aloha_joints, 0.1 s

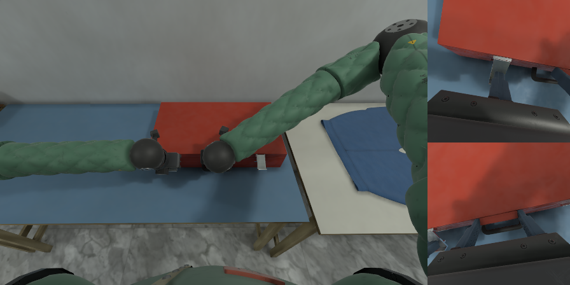R joints 94 24 -123 135 -144 83 123, 552 -12 101, 58 0 -82, 0 -100 0, 80. L joints 60 57 -90 141 -144 78 86, 525 158 87, 42 -12 -90, -6 -99 11, 0. Torso joints 712. Base. Head 0 50. Camera 138 3 686, 64 0 -77, 0 -100 0
[1.054, 0.991, -1.569, 2.464, -2.520, 1.369, 1.504, 0.00, 1.637, 0.424, -2.154, 2.353, -2.510, 1.448, 2.154, 0.73, 0.712, 0.000, 0.000, 0.000, -0.001, 0.871]

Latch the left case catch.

[1.049, 0.990, -1.570, 2.456, -2.525, 1.363, 1.501, 0.00, 1.634, 0.424, -2.156, 2.348, -2.505, 1.442, 2.150, 0.65, 0.711, 0.000, 0.000, 0.000, -0.001, 0.871]
